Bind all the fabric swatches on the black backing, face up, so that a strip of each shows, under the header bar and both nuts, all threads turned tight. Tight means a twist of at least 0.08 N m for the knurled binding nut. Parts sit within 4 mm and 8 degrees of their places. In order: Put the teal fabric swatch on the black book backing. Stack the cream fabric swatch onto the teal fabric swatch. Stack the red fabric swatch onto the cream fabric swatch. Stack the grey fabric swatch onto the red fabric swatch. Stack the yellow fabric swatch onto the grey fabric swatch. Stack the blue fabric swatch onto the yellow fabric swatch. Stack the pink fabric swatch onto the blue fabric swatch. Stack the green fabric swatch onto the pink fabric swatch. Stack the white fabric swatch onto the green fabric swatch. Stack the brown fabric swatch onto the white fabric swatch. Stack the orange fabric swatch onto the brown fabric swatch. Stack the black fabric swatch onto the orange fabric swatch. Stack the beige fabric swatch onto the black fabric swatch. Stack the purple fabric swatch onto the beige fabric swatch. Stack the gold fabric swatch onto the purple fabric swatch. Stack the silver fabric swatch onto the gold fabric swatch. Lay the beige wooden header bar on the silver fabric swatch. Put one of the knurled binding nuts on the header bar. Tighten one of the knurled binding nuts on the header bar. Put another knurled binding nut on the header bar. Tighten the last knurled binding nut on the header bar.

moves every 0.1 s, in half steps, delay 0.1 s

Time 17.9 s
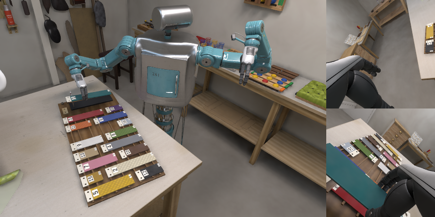C536 R385694553500600499548499412052t515512625i521579625m504579625e406676625 L597620492500600500522500598096t515512623i521394624m504394625e642625543

R473482603e525460572
R475494596e527456567
R479506574e525464553
R487512549e518478532
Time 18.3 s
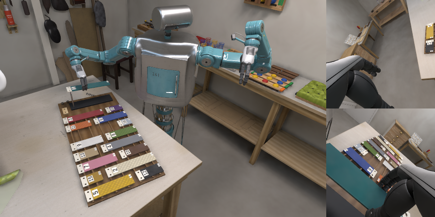C536 R379692574500600499548500412052t515512625i521579625m504579625e411668639 L597620492500600500522500598096t515512623i521394624m504394625e642625543

R494510523
R498504507
hold
hold
R500514500
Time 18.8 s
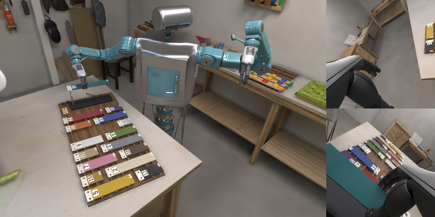C536 R379693576500600500548500412052t515512625i521579625m504579625e412667641 L597620492500600500522500598096t515512623i521394624m504394625e642625543

R500528500
R500536500
R501534498
R501528498
